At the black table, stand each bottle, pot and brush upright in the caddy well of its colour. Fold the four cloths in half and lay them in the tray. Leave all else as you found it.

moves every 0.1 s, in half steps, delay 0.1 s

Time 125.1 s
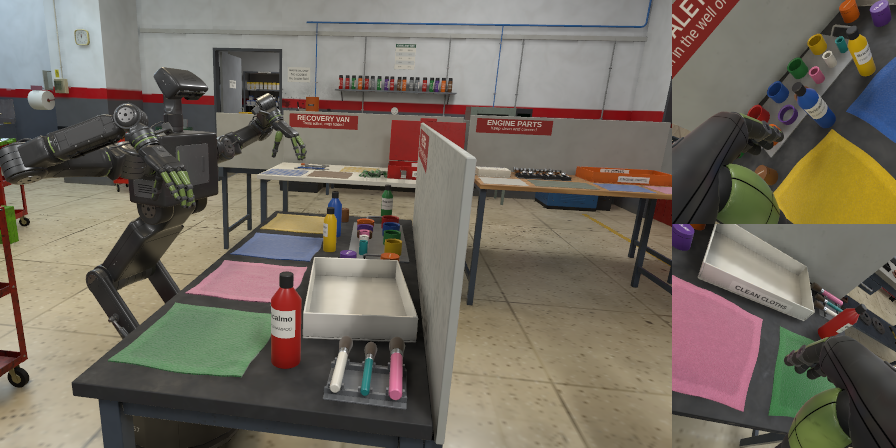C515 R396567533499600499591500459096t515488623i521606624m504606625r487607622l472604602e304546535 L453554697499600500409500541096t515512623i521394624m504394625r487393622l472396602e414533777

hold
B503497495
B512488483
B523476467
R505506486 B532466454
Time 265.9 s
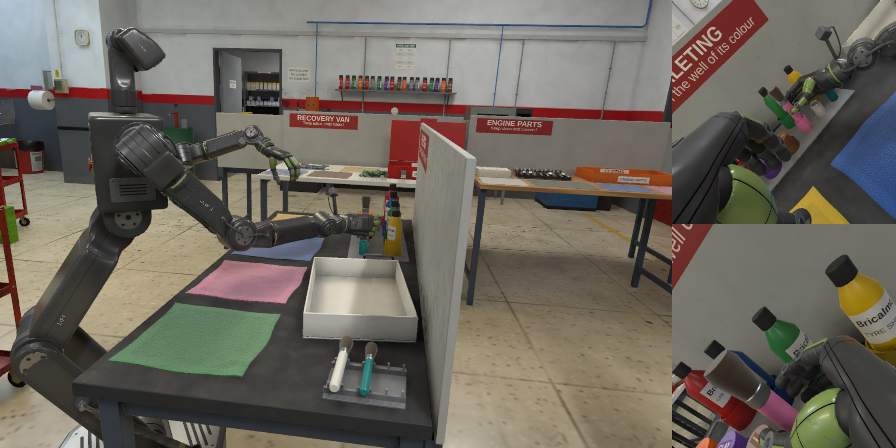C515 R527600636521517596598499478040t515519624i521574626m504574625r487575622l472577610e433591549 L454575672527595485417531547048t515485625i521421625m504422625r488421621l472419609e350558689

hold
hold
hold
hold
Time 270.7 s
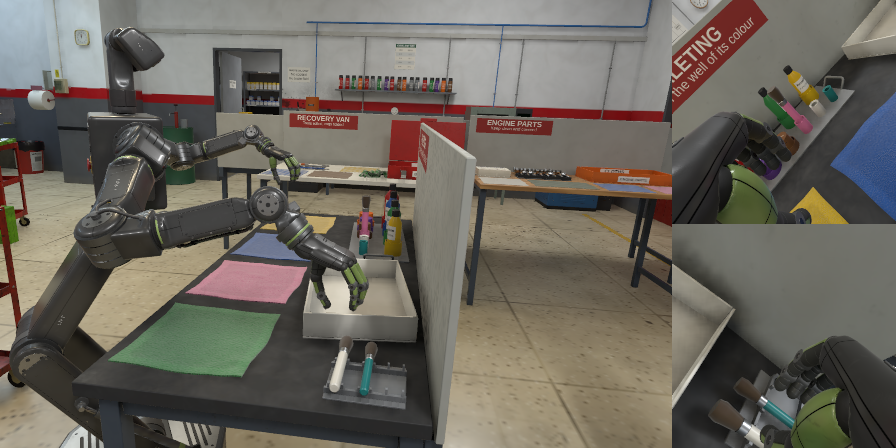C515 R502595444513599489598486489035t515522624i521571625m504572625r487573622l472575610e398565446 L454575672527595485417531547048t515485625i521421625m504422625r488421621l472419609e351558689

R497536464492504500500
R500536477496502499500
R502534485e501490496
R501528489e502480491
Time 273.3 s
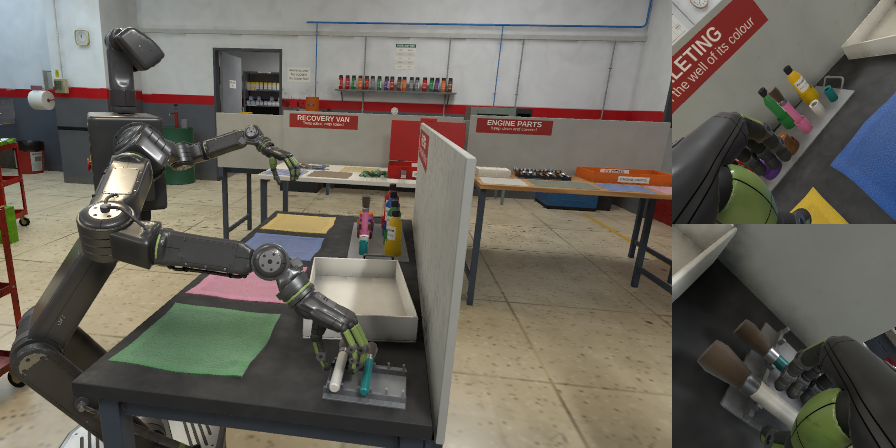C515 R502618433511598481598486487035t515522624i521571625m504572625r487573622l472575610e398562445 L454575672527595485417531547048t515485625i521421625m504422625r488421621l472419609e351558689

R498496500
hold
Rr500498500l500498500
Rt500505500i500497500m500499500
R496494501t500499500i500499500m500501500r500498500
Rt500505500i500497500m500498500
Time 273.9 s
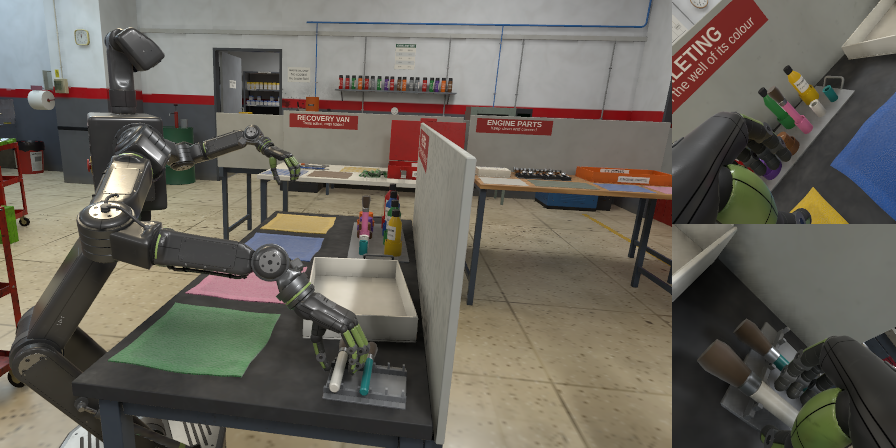C515 R503618433512598481598486487034t515523624i521571625m504572625r487571622l472573610e398562445 L454575672527595485417531547048t515485625i521421625m504422625r488421621l472419609e351558689

Rt500499500i501500500
Ri501500500
Ri500501500
Rt500504500i499495500m500495500r500495500l500495500
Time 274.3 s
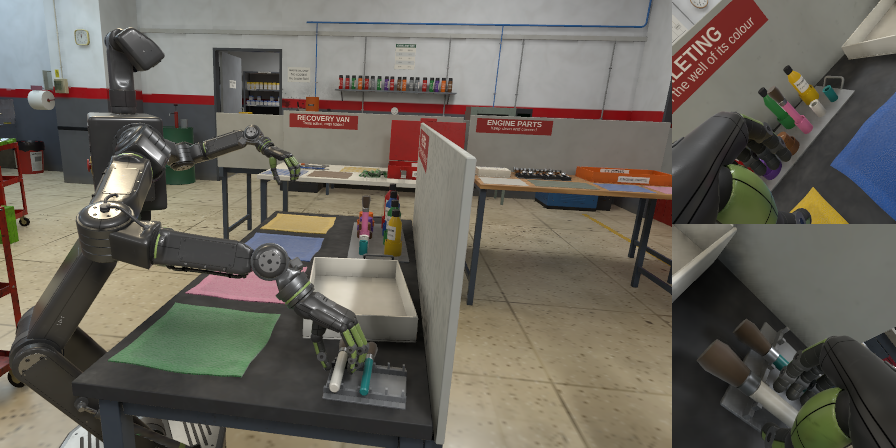C515 R502618433512598481598486487031t515524624i522569625m504570625r487570621l472573610e398562445 L454575672527595485417531547048t515485625i521421625m504422625r488421621l472419609e351558689

hold
Ri500495500m500495500r500495500l501495500
Rt500504500i500495500m500495500r500495500l501494500
Ri500495500m500495500r500495500l500494500
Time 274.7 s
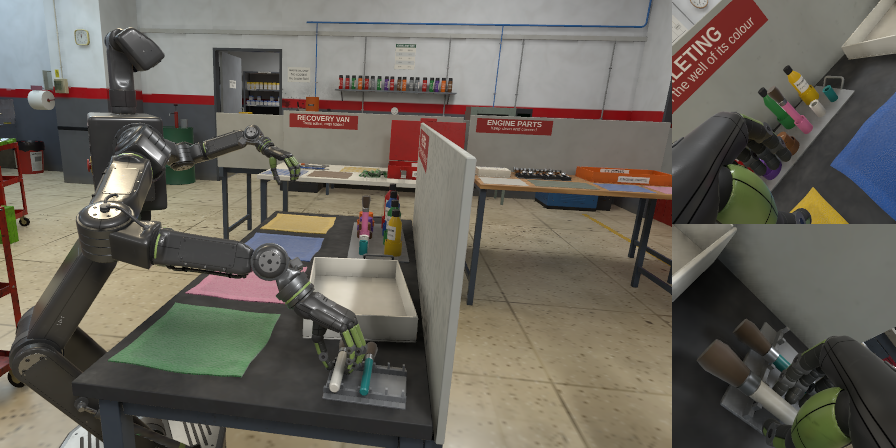C515 R502618433512598481598486487022t515528624i521564625m504565625r487565622l472568610e398562445 L454575672527595485417531547048t515485625i521421625m504422625r488421621l472419609e351558689

Rt500504500i500495500m500495500r500495500l500494500
Rt499504500i500494500m500495500r500495500l500494500
Rt500499500i500499500m500499500r500494500l500494500
Rt500507498i500496498m500499499
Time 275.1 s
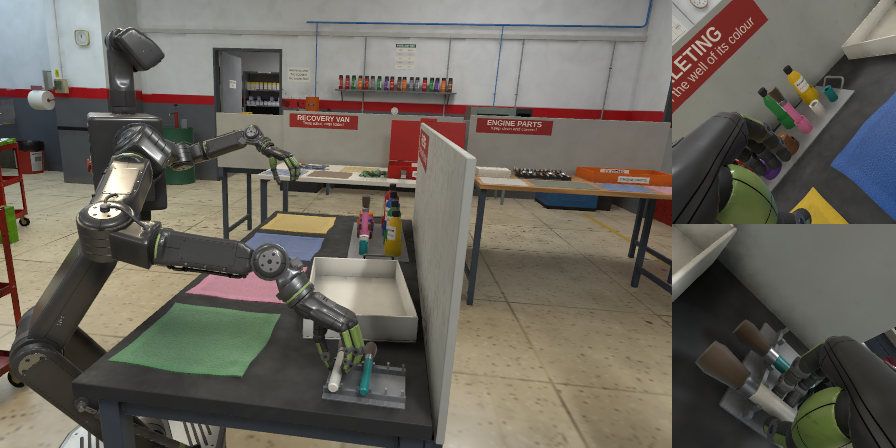C515 R502618433512598481598486487015t515530625i521560626m504560626r487559622l472560610e398562445 L454575672527595485417531547048t515485625i521421625m504422625r488421621l472419609e351558689

Rt501515495i500493497m500497498r500498499
Rt502521493i499490496m500495498r500497499
hold
Ri499489496
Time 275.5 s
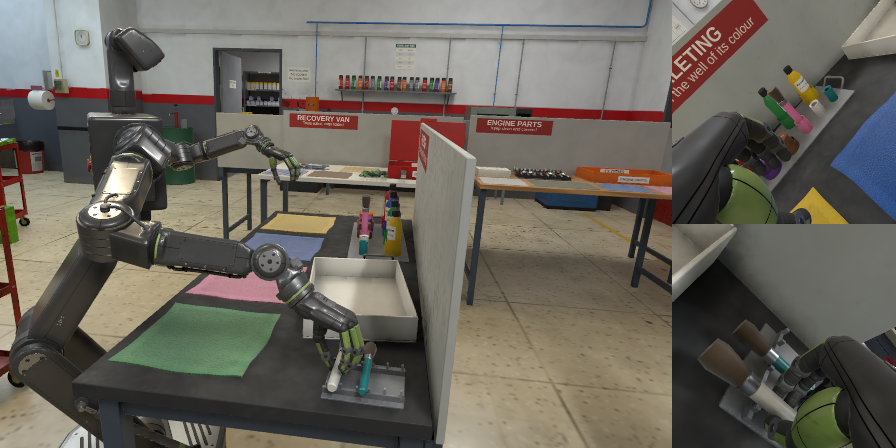C515 R502618433512598481598486487012t516532624i521559625m504560625r487558622l472557610e398562445 L454575672527595485417531547048t515485625i521421625m504422625r488421621l472419609e351558689

Rm501495498r501497499
hold
Rr501497499
Re499510504
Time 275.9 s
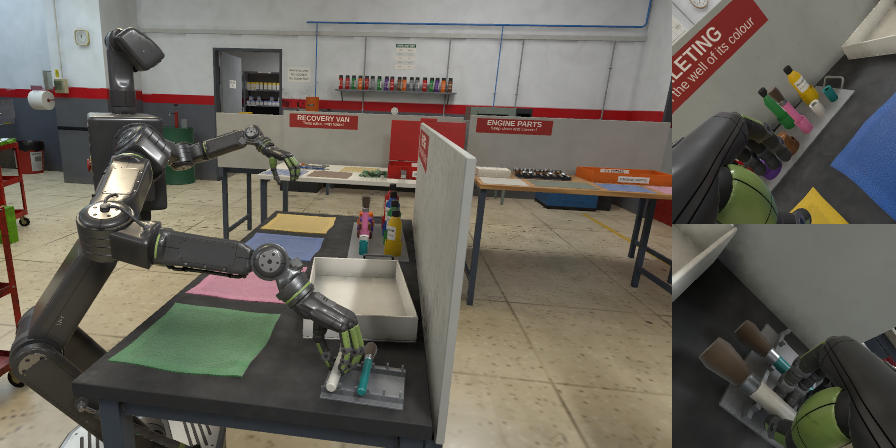C515 R502618433512597481598486487012t516532624i520559625m504559625r487557622l472557610e398562445 L454575672527595485417531547048t515485625i521421625m504422625r488421621l472419609e351558689

Re499526511
Re499532513
R497492503e499526511
R497478503e499510504
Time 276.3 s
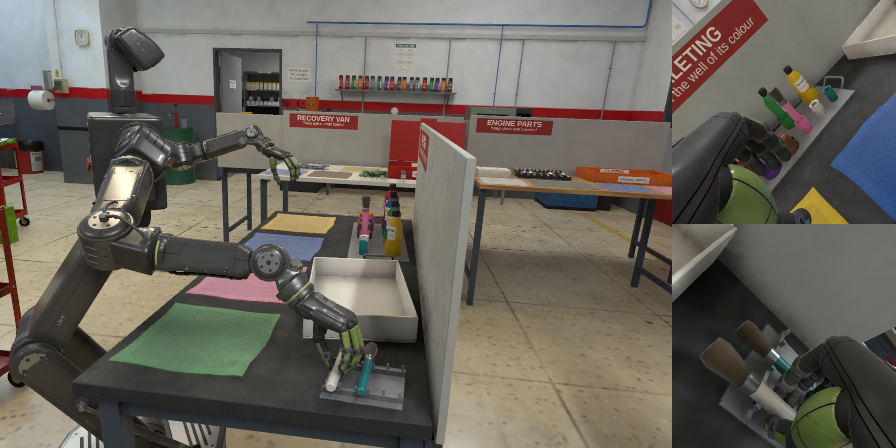C515 R502618433511598481598486487012t516532624i520559625m504559625r488557622l472557610e398567447 L454575672526595485417530547048t515485625i521421625m504422625r488421621l472419609e351558689

R496464501
R494454501
R489442505
R480432511
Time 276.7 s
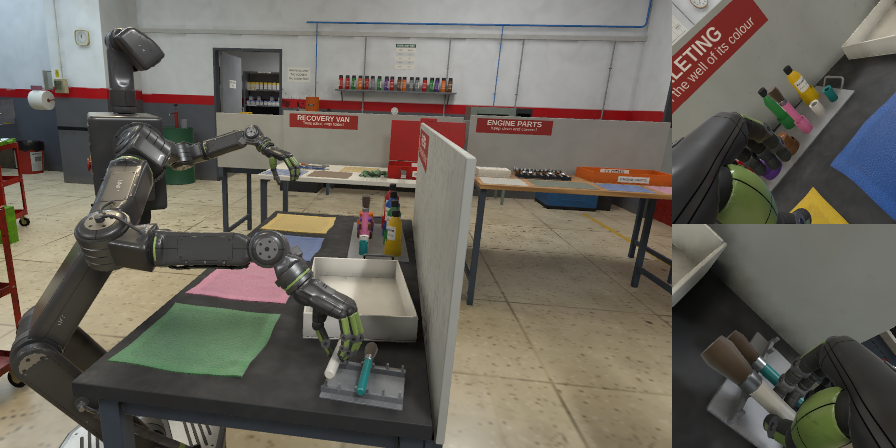C515 R502610433512597481598486487012t516532624i520559625m504559625r488557622l472557610e397566447 L454575672527595485417531547048t515485625i521421625m504422625r488421621l472419609e351558689

R477428522502498501500
R483432539508496500500
R497442561514492498500
R512454579520490497500t500518494
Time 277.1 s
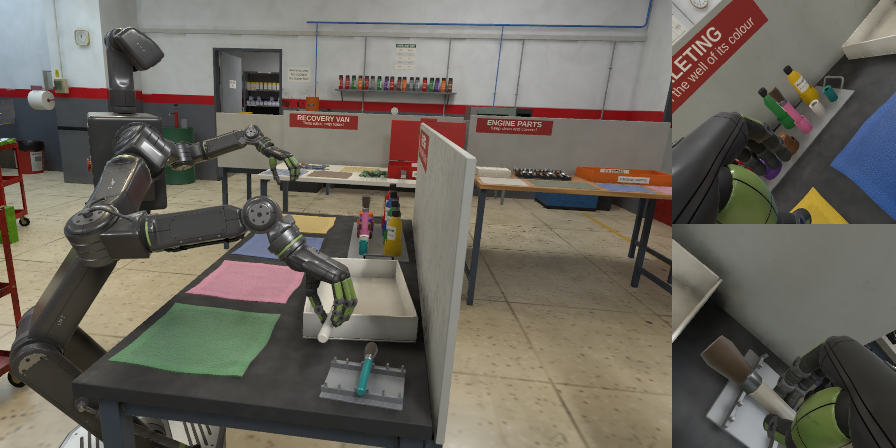C515 R499595441512598487598486489012t516532624i520559625m504559625r488557622l472557610e395563445 L454575672527595485417531547048t515485625i521421625m504422625r488421621l472419609e351558689

R521462592524488496500
R522466595526488495500
R522466595526488495500
R520466594526488495500
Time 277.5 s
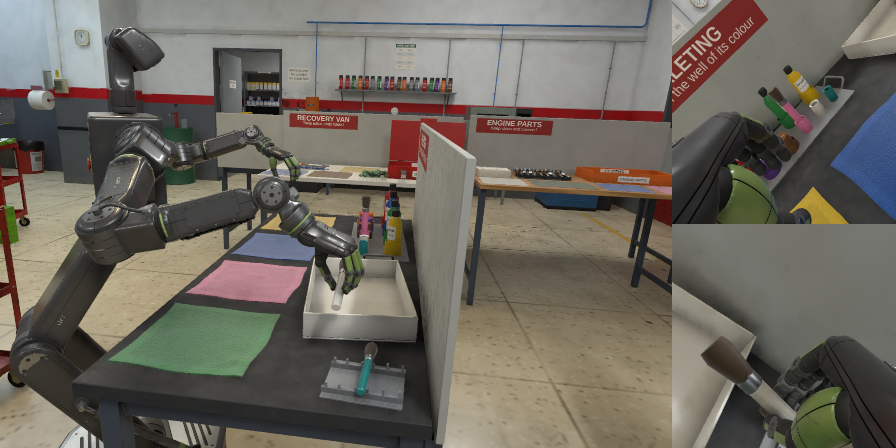C515 R503589460515599504599485494012t516532624i520559625m504559625r488557622l472557610e399562445 L454575672527595485417530547048t515485625i521421625m504422625r488421621l472419609e351558689

R520466594526488495500
R520468594526490495500
R521470596526490495500
R517474597526490495500
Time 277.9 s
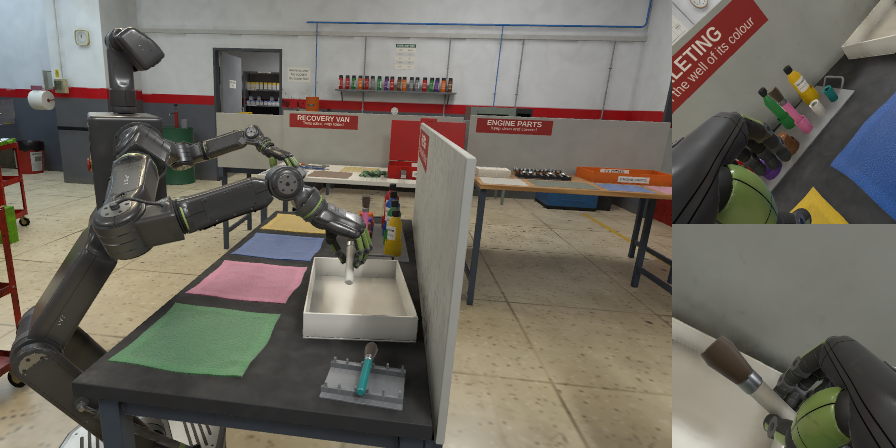C515 R509583481517596524599483499012t516532624i520559625m504559625r488557622l472557610e406560446 L454575672527595485417531547048t515485625i521421625m504422625r488421621l472419609e351558689

R513480598526492495500
R509488599526492497500
R507492599526492497500
R505496600526494497500t499518494r500497499
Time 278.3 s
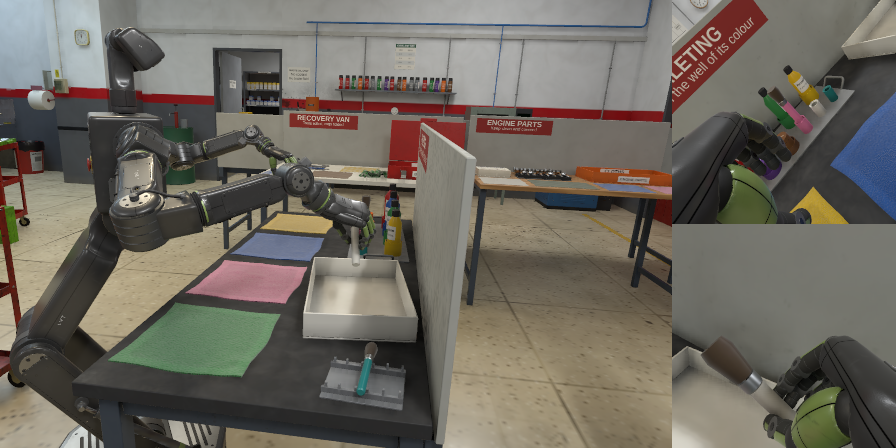C515 R512580503517589542598481502012t516532624i520559625m504559625r488557622l472557610e413557447 L454575672527595485417531547048t515485625i521421625m504422625r488421621l472419609e351558689

R505498600526496497500
R506498602526496497500
R505498592524496498500
R501500570518498497500e540448512
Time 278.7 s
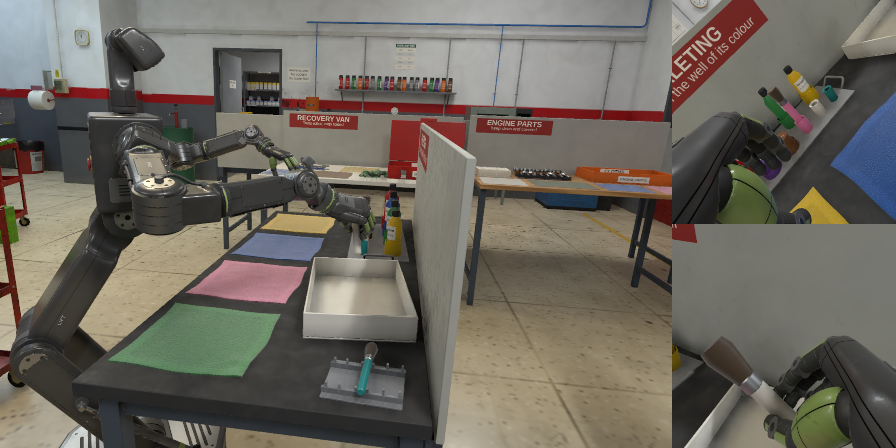C515 R513579526516579559598479502012t516532624i520559625m504559625r487556622l472557610e421550449 L454575672527595485417530547048t515485625i521421625m504422625r488421621l472419609e351558689

R500500549514500498500e528476511
R500498541512500499500e518524514
R501498545512498499500
R501502568518498499500
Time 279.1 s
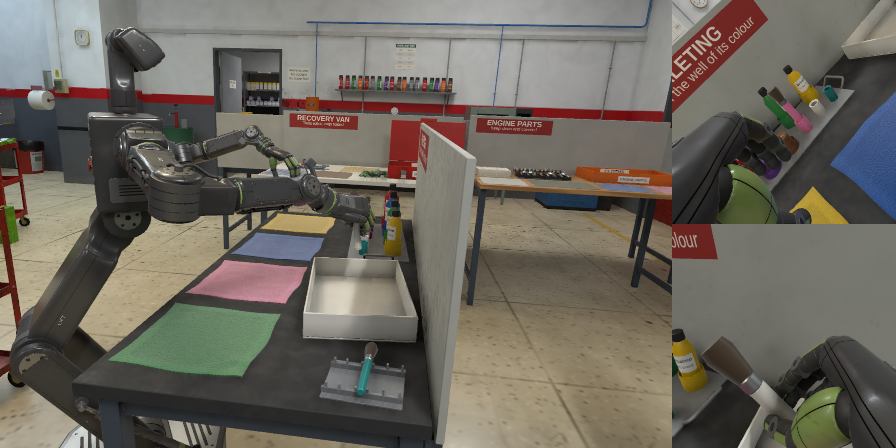C515 R514579538516572567598479500012t516532624i520559625m504559625r487556622l472557610e427545451 L454575672527595485417531547048t515485625i521421625m504422625r488421621l472419609e350558689

R505504592525498500500
R506506604527498501500
R507506606525500502500
R508506603525502502500
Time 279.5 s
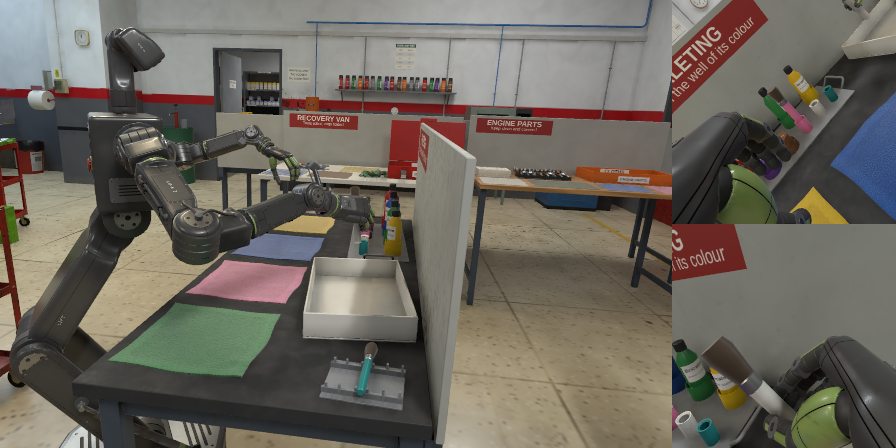C515 R515581558514559579598480498012t516532624i520559625m504559625r487556622l472557610e432568463 L454575672527595485417530547048t515485625i521421625m504422625r488421621l472419609e351558689

R510508603527502501500
R513510598525504502500
R515512599526504504500
R517510597524506506500
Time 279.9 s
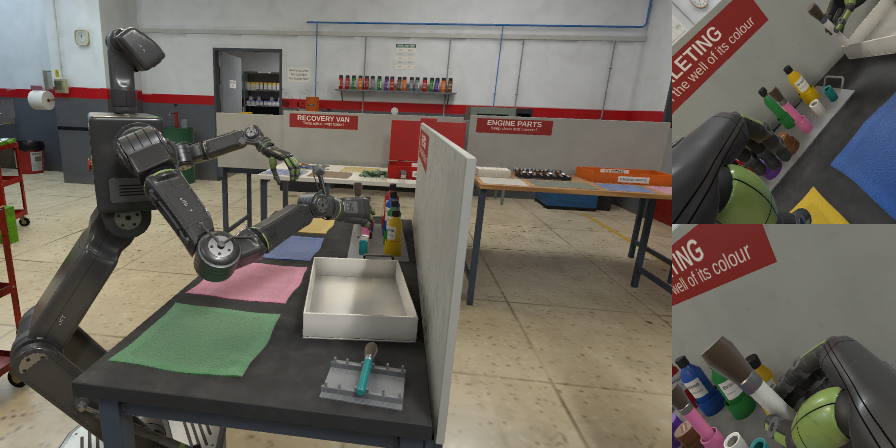C515 R518582581514543589598483493012t516532624i520559625m504559625r487556622l472557610e436585484 L454575672527595485417531547048t515485625i521421625m504422625r488421621l472419609e350558689

R516512595524506506500
R515510589522508505500
R515510583518508506500
R514508571516508506500
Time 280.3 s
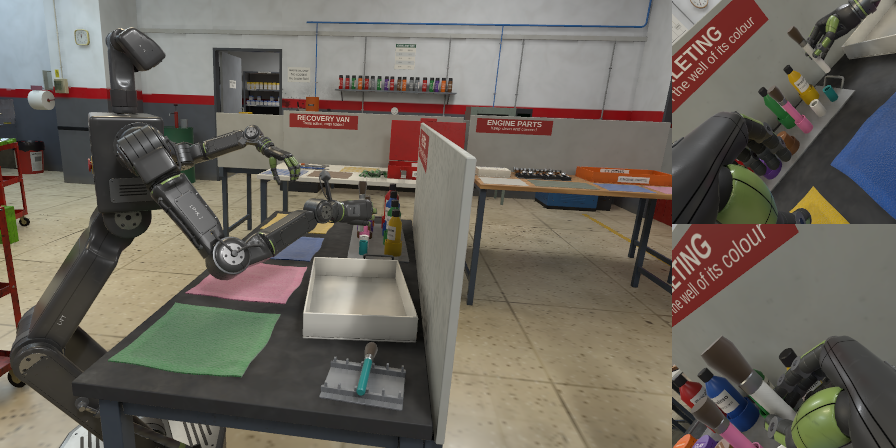C515 R521585602517529594598489486012t516532624i520559625m504559625r487556622l472557610e436595507 L454575672527595485417531547048t515485625i521421625m504422625r488421621l472419609e350558689

R514510562514508507500
R512508555512508505500
R511506545512506505500t498518494i500490497r501496498
R508508533509504504500e490498556
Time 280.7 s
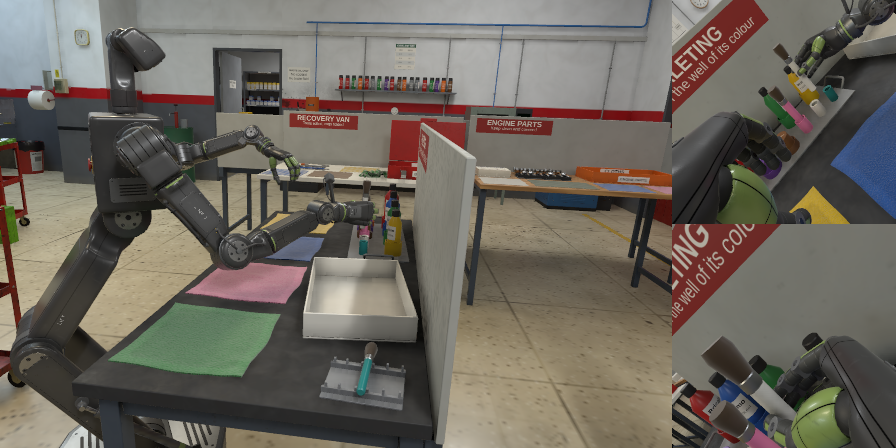C515 R524587616520520596598495480012t516532624i520559625m504559625r487556622l472557610e434597526 L454575672527595485417531547048t515485625i521421625m504422625r488421621l472419609e350558689

R505510521505504503500
R501510510
R500510500
hold
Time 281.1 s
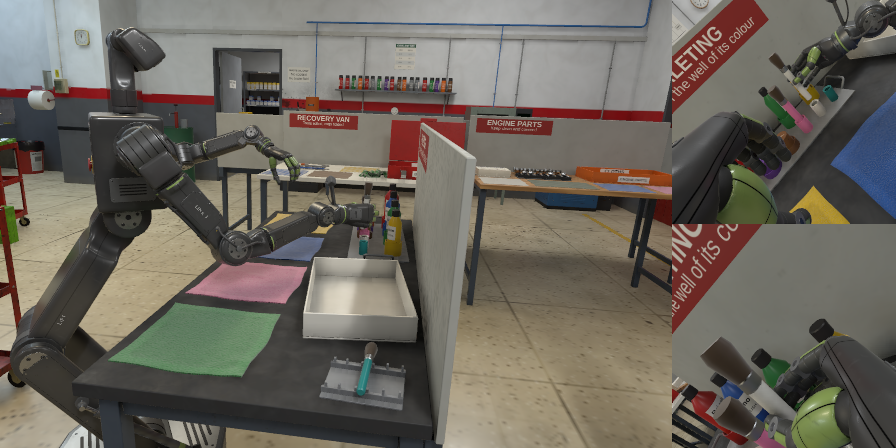C515 R525589621522517596598498478012t516532624i521559626m504559625r488556621l472557610e432597534 L454575672527595485417531547048t515485625i521421625m504422625r488421621l472419609e350558689

hold
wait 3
R499498496
R499498494
hold
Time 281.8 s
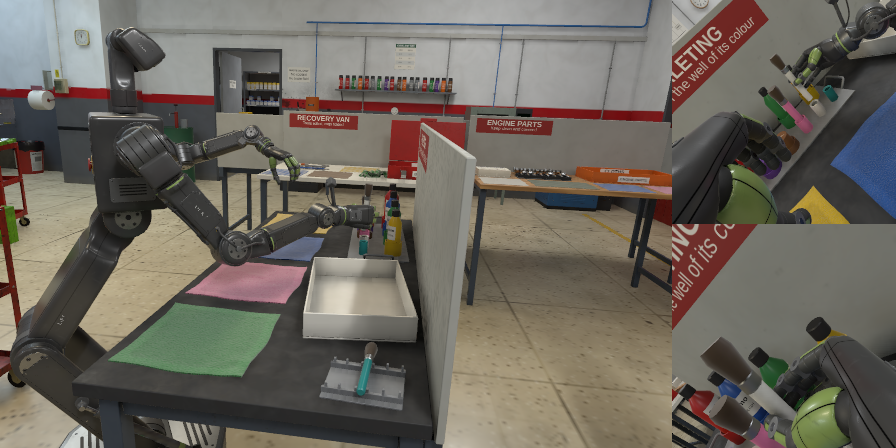C515 R525590620522518596598498478012t516532624i521559626m504559625r488556621l472557610e432597534 L454575672527595485417531547048t515485625i521421625m504422625r488421621l472419609e350558689

R499498496
hold
hold
R499502496501500498500
R499506496500500494500
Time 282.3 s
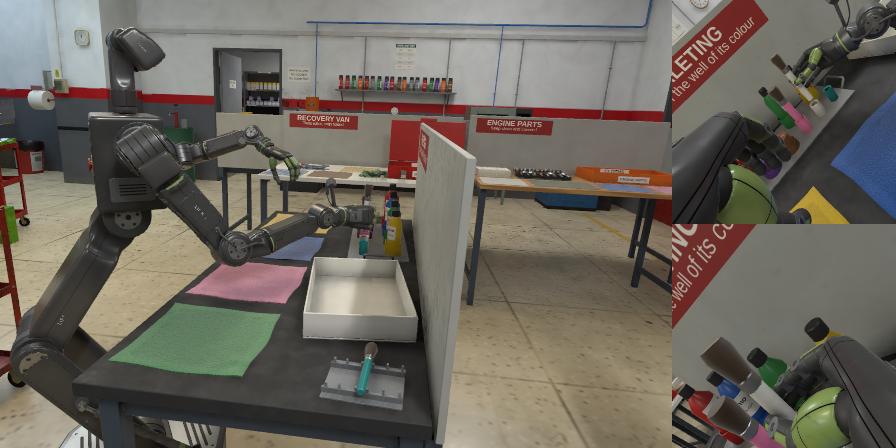C515 R525590620522518596598498478012t516532624i521559626m504559625r488556621l472557610e432597534 L454575672527595485417531547048t515485625i521421625m504422625r488421621l472419609e350558689

R499510496500500494500
R499512496501500496500
R499514496e497502505
R499514496500500498500t499518494m500496499r500497499e496502507
